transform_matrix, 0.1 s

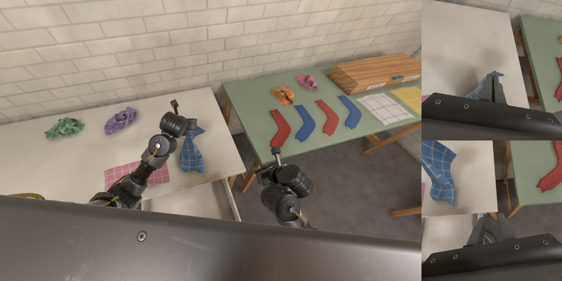R 397 -165 981, 51 27 -82, 49 -87 2, 30. L 571 158 1015, 63 -4 -77, 7 -99 10, 2. Base. Head 6 57. Camera 119 7 1598, 54 5 -84, 10 -99 0
right matrix: 0.709 0.486 0.510 0.397 0.405 -0.874 0.270 -0.165 0.577 0.015 -0.817 0.981; gripper: 0.030
left matrix: 0.771 0.066 0.633 0.571 0.117 -0.992 -0.038 0.158 0.626 0.103 -0.773 1.015; gripper: 0.002
base: 0.000 0.000 0.000
head: 0.100 0.999

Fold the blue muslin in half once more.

right matrix: 0.709 0.486 0.510 0.397 0.404 -0.874 0.270 -0.165 0.577 0.015 -0.816 0.981
left matrix: 0.806 0.090 0.585 0.587 0.129 -0.991 -0.025 0.166 0.577 0.096 -0.811 0.998; gripper: 0.006
head: 0.101 0.999
